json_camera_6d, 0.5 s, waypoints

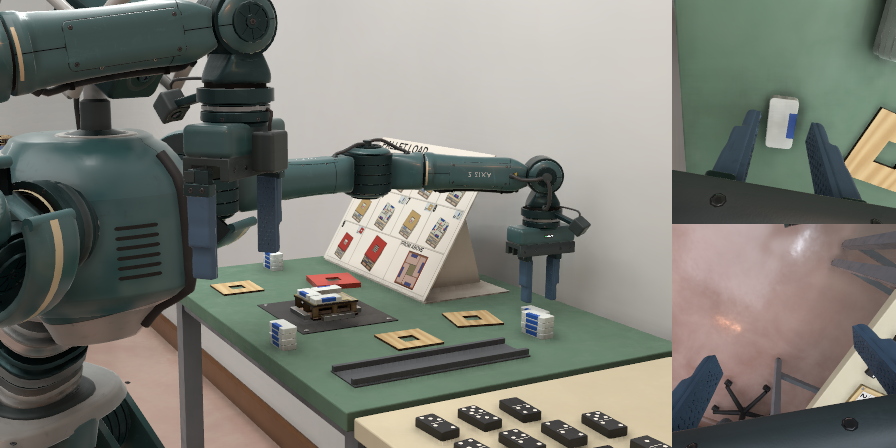R -90 26 877, 0 98 18, 39 -17 90, 110. L 352 121 1643, 0 98 18, -92 7 -38, 40. Base. Camera 456, 0 -98 -18
{"right": {"position": [-0.090, 0.026, 0.877], "rotation": [-0.919, -0.069, 0.388, 0.394, -0.167, 0.904], "gripper": 0.110}, "left": {"position": [0.352, 0.121, 1.643], "rotation": [0.386, 0.164, -0.908, -0.923, 0.071, -0.379], "gripper": 0.040}, "base": [0.000, 0.000, 0.000]}

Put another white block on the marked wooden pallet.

{"right": {"position": [-0.090, 0.026, 0.877], "rotation": [-0.919, -0.069, 0.388, 0.394, -0.167, 0.904], "gripper": 0.110}, "left": {"position": [0.355, 0.146, 1.644], "rotation": [0.471, 0.156, -0.868, -0.882, 0.086, -0.464], "gripper": 0.040}, "base": [0.000, 0.000, 0.000]}
